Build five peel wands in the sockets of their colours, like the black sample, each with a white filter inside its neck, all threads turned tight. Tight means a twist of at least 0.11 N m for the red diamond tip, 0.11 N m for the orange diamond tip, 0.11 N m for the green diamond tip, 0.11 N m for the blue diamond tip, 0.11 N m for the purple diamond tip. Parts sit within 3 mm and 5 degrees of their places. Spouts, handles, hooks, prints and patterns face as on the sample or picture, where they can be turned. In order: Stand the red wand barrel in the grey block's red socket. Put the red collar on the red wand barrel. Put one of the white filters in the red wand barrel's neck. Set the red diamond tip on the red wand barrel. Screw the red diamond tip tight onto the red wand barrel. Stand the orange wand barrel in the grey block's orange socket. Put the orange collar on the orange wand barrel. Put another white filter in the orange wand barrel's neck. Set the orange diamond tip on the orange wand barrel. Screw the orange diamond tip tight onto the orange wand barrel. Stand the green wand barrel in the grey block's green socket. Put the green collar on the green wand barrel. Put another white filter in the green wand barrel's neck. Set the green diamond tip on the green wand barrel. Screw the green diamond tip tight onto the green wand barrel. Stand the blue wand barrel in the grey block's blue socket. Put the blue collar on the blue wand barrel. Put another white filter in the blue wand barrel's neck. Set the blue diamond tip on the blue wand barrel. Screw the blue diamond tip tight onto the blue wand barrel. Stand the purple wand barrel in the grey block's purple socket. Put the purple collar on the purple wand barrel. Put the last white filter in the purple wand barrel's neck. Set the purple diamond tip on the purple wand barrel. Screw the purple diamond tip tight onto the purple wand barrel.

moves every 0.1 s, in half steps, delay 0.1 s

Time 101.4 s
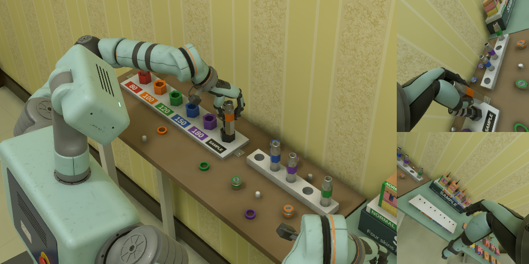C543 R552728407500600500583500556081t513490603i518589604m503590605e490726351 L506773564501600500402501478015t512476604i521447605m505450604e418743594

L428490581
L431494584
L433496585502502501500
L435498586
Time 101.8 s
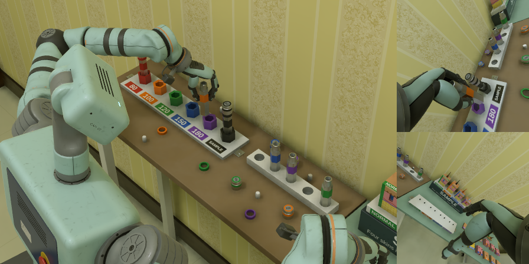C543 R552728407500600500583500556081t513490603i518589604m503590605e490726351 L490771582501600500402501478015t512476604i521447605m505450604e396738596

L438500588500500500500
L441500588
L441502588
L443506588
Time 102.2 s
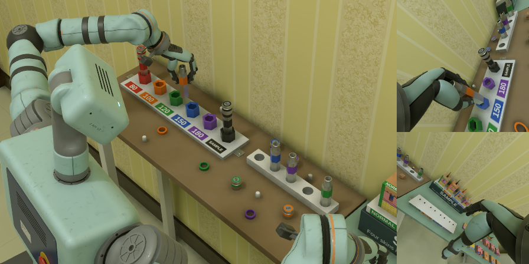C543 R552728408500600500583500556081t513490603i518589604m503590605e490726351 L477772601501600500402501479015t512476604i521447605m505450604e380732592

L443512588
L446514587
L449520580t503490497i498507498m500501500
L458526569
